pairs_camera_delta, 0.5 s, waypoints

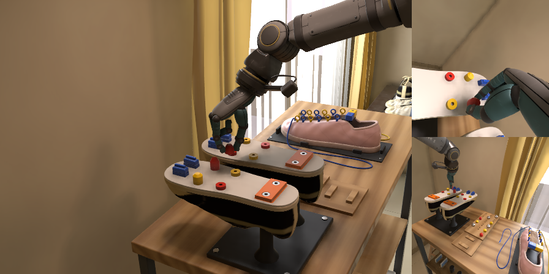R 45 18 914, 6 90 42, -97 15 -18, 5, tips 15 27 104, 13 52 105, 6 37 53. Base. Camera 612, -6 -91 -42

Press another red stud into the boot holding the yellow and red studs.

position x=-17 y=+46 z=-50 rotation rx=-0.1 ry=-0.1 rz=+0.0 grip=-5 thumb thumb_x=+0 thumb_y=+20 thumb_z=-7 index index_x=+3 index_y=-20 index_z=-8 middle middle_x=+0 middle_y=+0 middle_z=+0 | base forward=+0 left=+0 turn_left=+0.0
